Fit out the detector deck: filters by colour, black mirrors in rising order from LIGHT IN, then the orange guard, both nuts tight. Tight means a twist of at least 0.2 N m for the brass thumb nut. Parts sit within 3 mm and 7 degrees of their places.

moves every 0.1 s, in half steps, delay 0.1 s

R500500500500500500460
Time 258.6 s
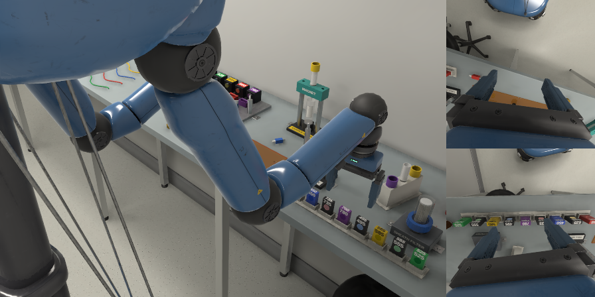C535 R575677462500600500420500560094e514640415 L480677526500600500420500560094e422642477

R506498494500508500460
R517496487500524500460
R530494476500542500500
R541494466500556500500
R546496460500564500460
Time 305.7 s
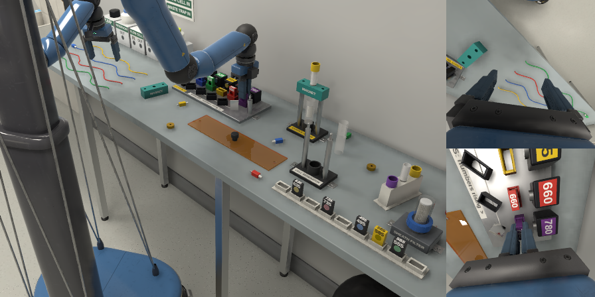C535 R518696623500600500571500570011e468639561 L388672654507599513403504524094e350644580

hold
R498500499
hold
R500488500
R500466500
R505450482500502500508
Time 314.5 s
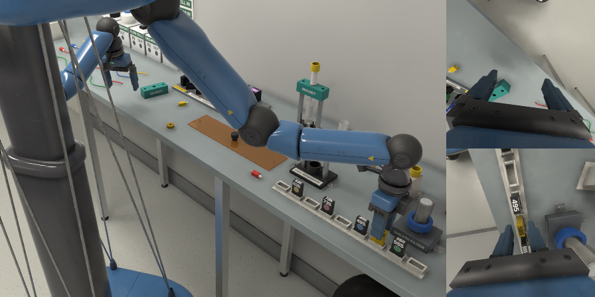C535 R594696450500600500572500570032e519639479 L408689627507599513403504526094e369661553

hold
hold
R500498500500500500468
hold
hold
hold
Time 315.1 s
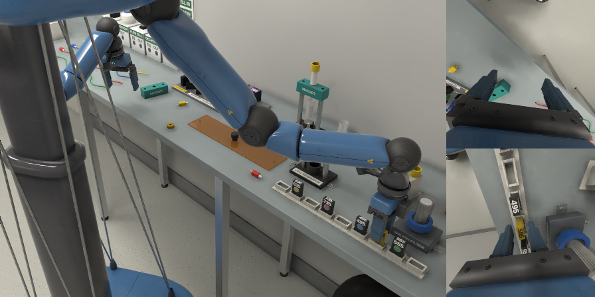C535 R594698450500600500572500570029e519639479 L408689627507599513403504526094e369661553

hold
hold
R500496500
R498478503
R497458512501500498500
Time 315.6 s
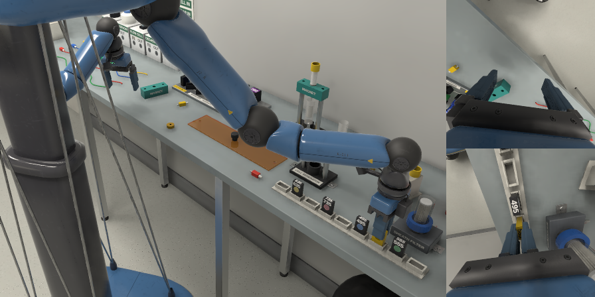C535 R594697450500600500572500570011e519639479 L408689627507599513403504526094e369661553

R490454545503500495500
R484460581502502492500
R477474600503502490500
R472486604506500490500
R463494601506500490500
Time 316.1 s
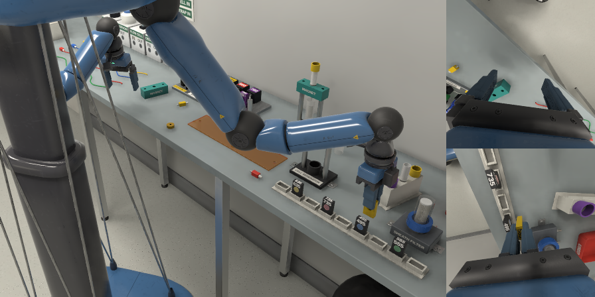C535 R589687471508600503572492569011e509649489 L407689627507599513403504526094e369661553

R451496597505500491500
R441496591506500494500
R435496585506500494500
R432496583504500493500
R429496584503500495500
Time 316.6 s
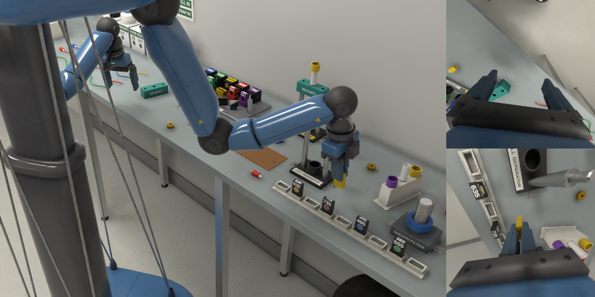C535 R572685496516598507571484568011e490660500 L408689626507599513403504526094e369661553

R431496585504498498500
R433498584504498498500
R435500585504500498500
R436498588
R439498590504500500500
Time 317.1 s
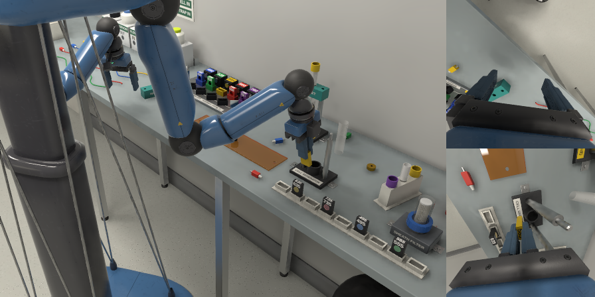C535 R553684520519598509570480568011e472664504 L408689627507599513403504526094e369661553

R442500593
R448502595
R451502597502498501500
R454504600503498502500
R457504602
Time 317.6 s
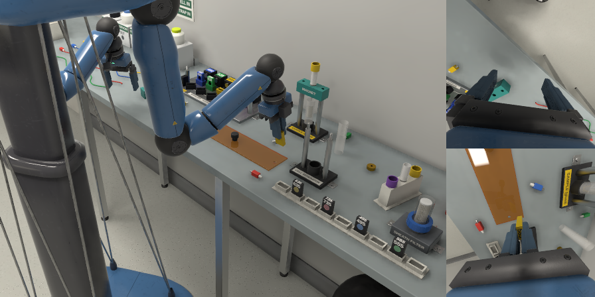C535 R540685543519598511570479568011e466664505 L407689627507599513403504526094e369661553

R458502601502500504500
R458502601
R459500603502500504500
R459500603502498504500
R458498601501498505500
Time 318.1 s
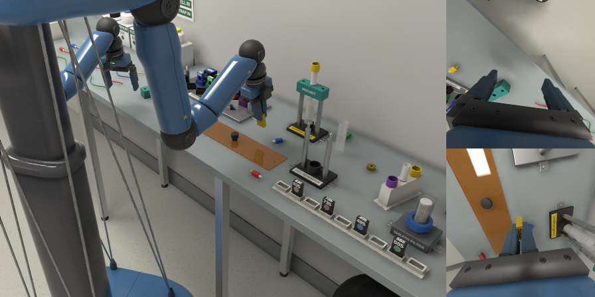C535 R526685574516598512570481568011e470664513 L408689627507599513403504526094e369661553

R457496602500500504500
R457494602500500504500
R457492600499500506500
R457490600498500508500
R457490600496498507500
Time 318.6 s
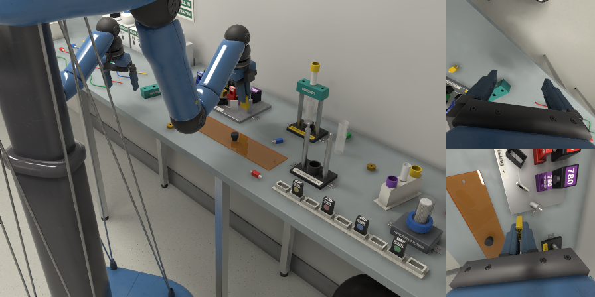C535 R514684601511599510571486569011e475659531 L408689627507599513403504526094e369661553

R457492600496498507500
R457496600496500507500
R459498599494500506500
R462500598494500506500
R464508599495500509500
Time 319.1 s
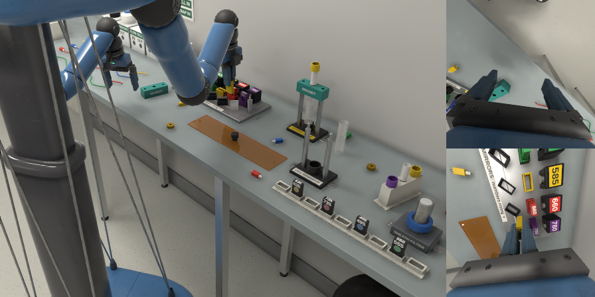C535 R503683626505600504572493570011e477650549 L408689627507599513403504526094e369661553

R468518592495500509500
R478526566497500505500
R488528537499500502500
R496518514
R501506503
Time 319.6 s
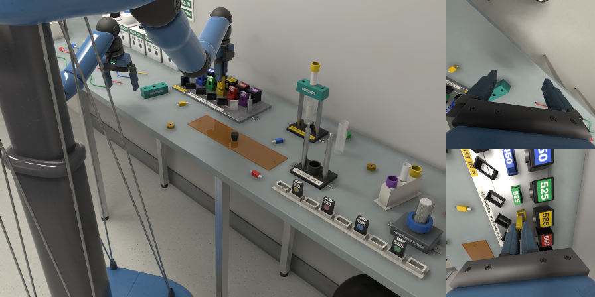C535 R496689644500600500572500570011e477637566 L407689627507599513403504526094e369661553

hold
hold
hold
R502504501
R503510502
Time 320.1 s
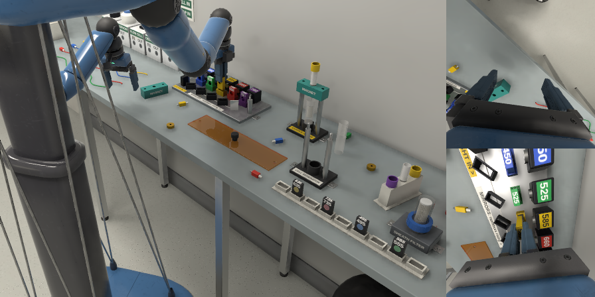C535 R497690644500600500572500570011e477636567 L407689627507599513403504526094e369661553

R503516502
R503522499
R501524498
R499526497
R498528499
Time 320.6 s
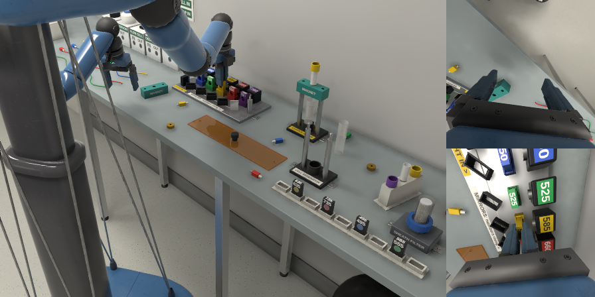C535 R497694644500600501572499570011e477636567 L407689626507599513403504526094e369661553

R500526500
R500510500
R501502498
R500500500
hold
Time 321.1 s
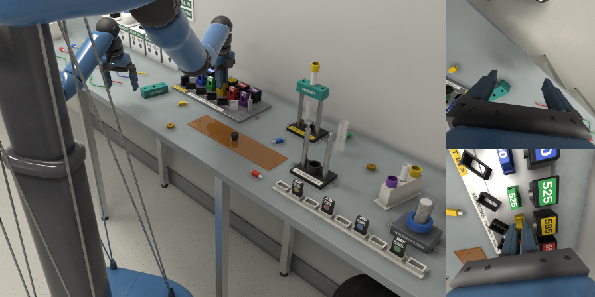C535 R497696644500600500572500570011e477636567 L408689627507599513403504526094e369661553

hold
R500500500500500500500
hold
hold
R498500499500500500513
hold
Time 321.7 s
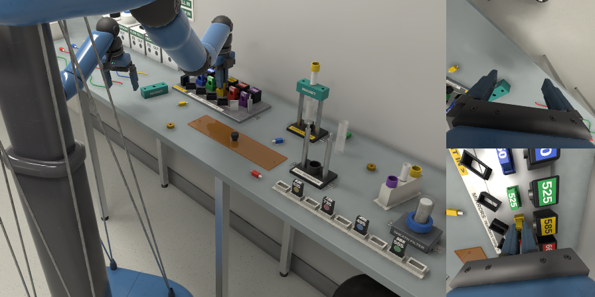C535 R497696645500600500572500570011e477636567 L408689627507599513403504526094e369661553

hold
hold
hold
hold
R503488499
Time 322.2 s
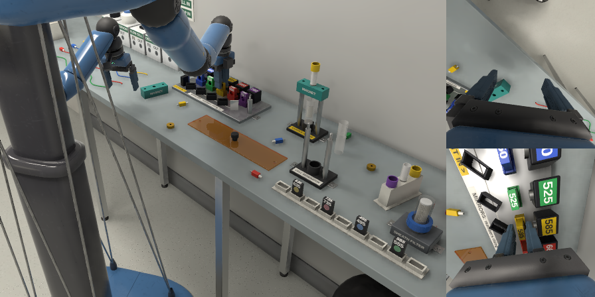C535 R497696644500600500572500570024e477636567 L407689627507599513403504526094e369661553

R503466499
R508454477501500498508
R521458443502500497500
R533476415503500495500
R538494402504500493500
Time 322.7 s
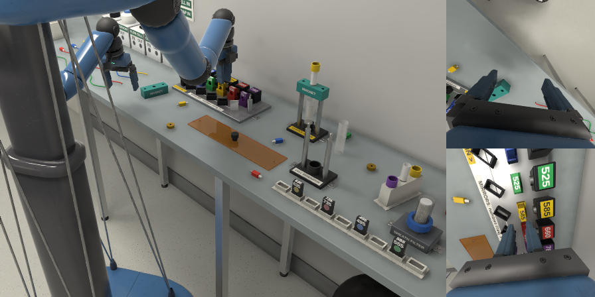C535 R501687634503600502572497569026e477644558 L407689627507599513403504526094e369661553

R540506398504500493500
R541512397503500495500
R541512397501500494500
R540510398502500492500
R540506398501500494500
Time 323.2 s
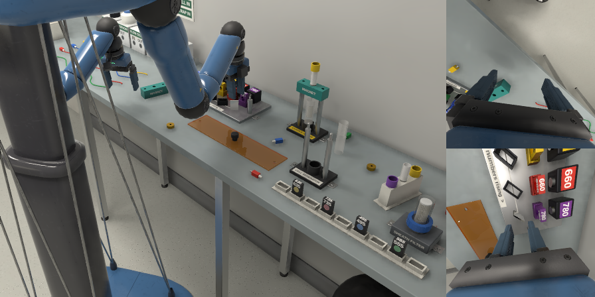C535 R513689606509599506571489569032e476658534 L408689627507599513403504526094e369661553

R540506398501500494500
R540504398501500494500
R538502397500500496500
R537500399499500495500
R537498399499500495500
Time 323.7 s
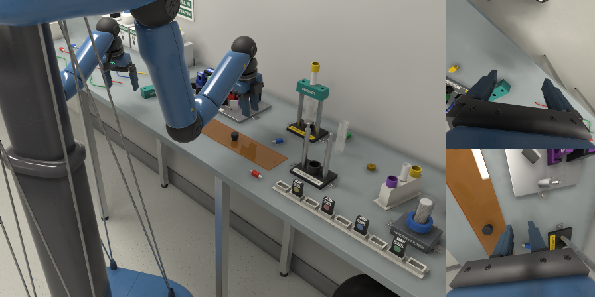C535 R524690578514599508571485569032e471663515 L408689627507599513403504526094e369661553

R538496397
R540496398499500497500
R540494398498500496500
R538494397498500496500
R540494398498500496500
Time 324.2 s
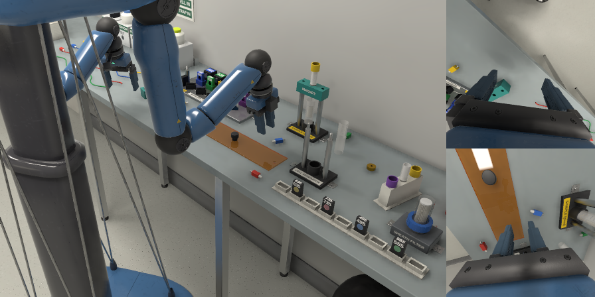C535 R534688550516598508570483569032e465665505 L408689627507599513403504526094e369661553

R542494399
R543496400497502498500
R547498402
R550502404496500500500
R552502405
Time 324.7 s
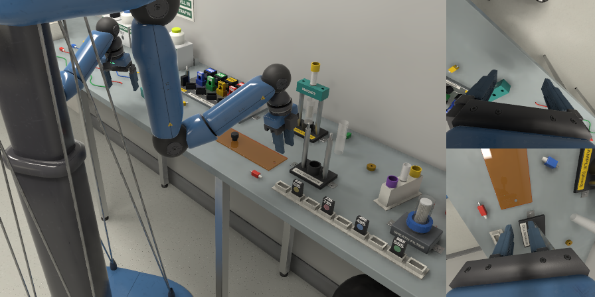C535 R547688523518598506570483569032e466664504 L407689627507599513403504526094e369661553

R557502406496500502500
R557502406
R558502407496502502500
R560502408495502504500
R560500408496500507500
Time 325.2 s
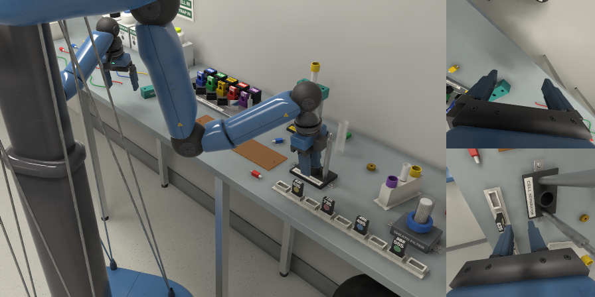C535 R562688497515599504571487569032e481662501 L407689627507599513403504526094e369661553

R560498408495500509500
R560494408495500509500
R558490407497500510500
R557490408497500510500
R555492409497500510500
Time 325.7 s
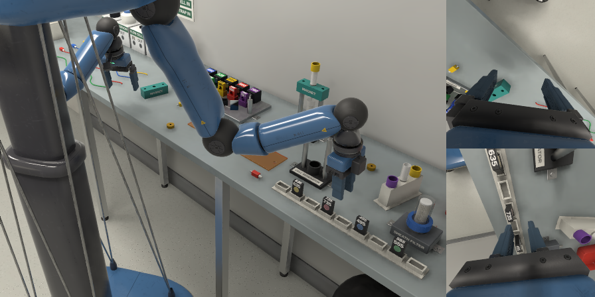C535 R578687471506600501572495570032e502654491 L408689627507599513403504526094e369661553

R545504426497500510500
R531518451499500506500
R515520474
hold
R500500500
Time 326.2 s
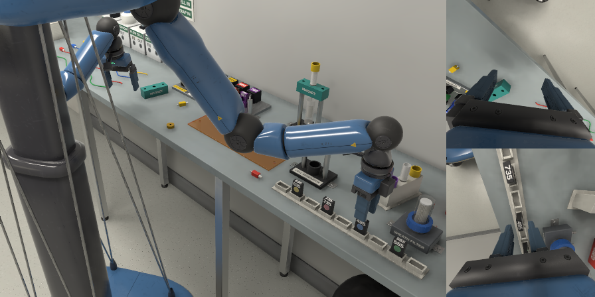C535 R585690459500600500572499570032e511647485 L408689626507599513403504526094e369661553

hold
R500500500499500502500
hold
hold
hold
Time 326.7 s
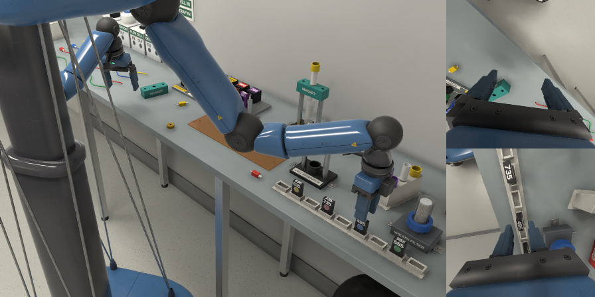C535 R585690459500600500572500570032e511647485 L408689626507599513403504526094e369661553

hold
R500514500
R498530499
R498534499500502500500
R498530499
R498518499
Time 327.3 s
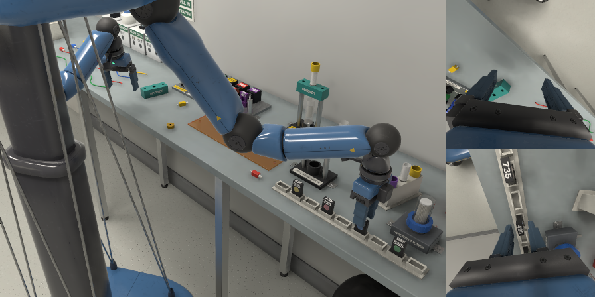C535 R585696459500600500572500569032e510648485 L408689627507599513403504526094e369661553

hold
hold
R500498500501500498468
hold
hold
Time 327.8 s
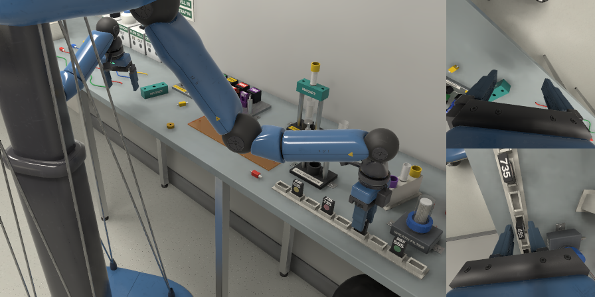C535 R585697459500600500572500569032e510648485 L408689627507599513403504526094e369661553

hold
hold
hold
R499496502
R498478503
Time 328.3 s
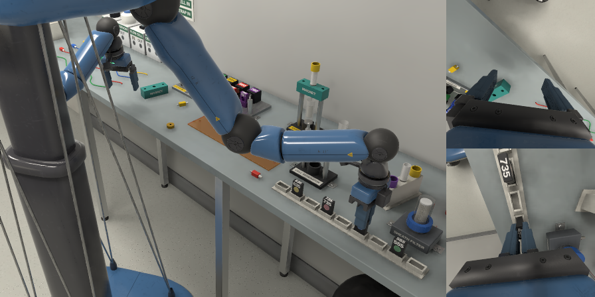C535 R585697459500600500572500569011e510648485 L408689627507599513403504526094e369661553

R493460512500498500500
R476462542500496496500
R458474573501492494500
R448490590502490492500
R446502594502490492500
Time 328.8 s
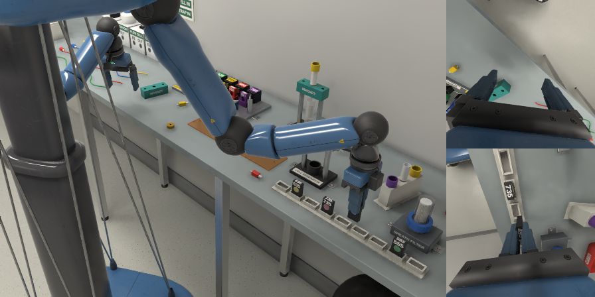C535 R579690471504600501569497572011e500655492 L408689626507599513403504526094e369661553

R444508593501490494500
R441508591503490495500
R438508589503490495500
R436508588503490495500
R435506585502490497500
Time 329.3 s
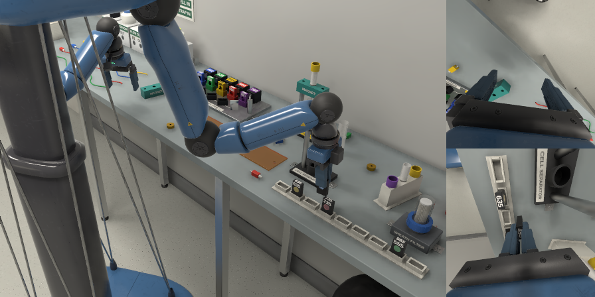C535 R564691493510599502562492578011e484662500 L408689627507599513403503526094e369661553

R432504586502488497500
R434504587504488498500
R439504587503490499500
R443502587500490500500
R445500588502490501500
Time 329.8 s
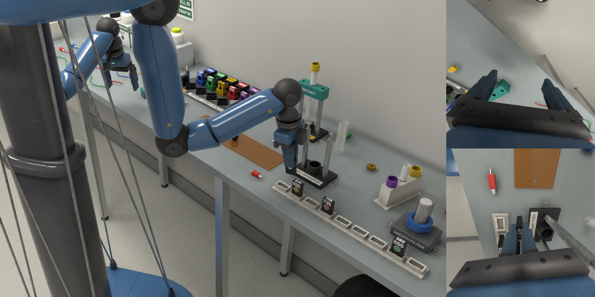C535 R544692520513599505553489584011e463665503 L407689627507599513403504526094e369661553

R445502591503490499500
R444502593502490501500
R448500595502490501500
R450500596502488501500
R451502597502488501500
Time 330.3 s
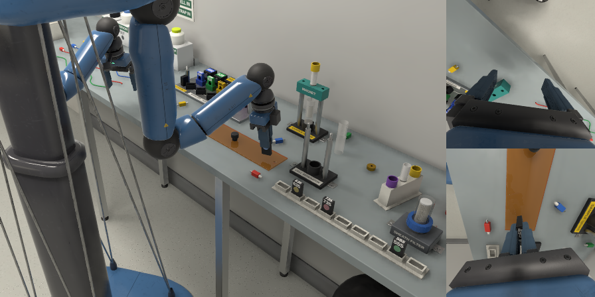C535 R530693542513599506545489588011e459665501 L407689627507599513403504526094e369661553

R450502598501490503500
R452502599501490503500
R452500599502488501500
R452498599502488501500
R450498598501490503500
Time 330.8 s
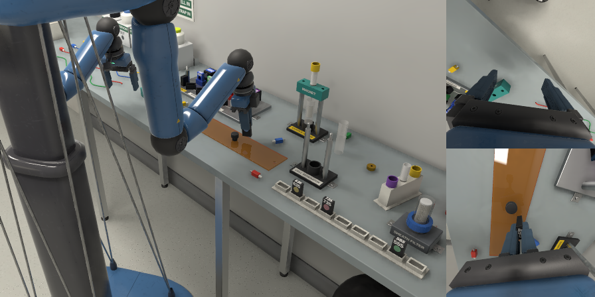C535 R515693571511599508534489593011e465664508 L408689627507599513403504526094e369661553

R450498598499490502500
R450496598499488502500
R449494597500488504500
R449492597500490504500
R449490597498490503500
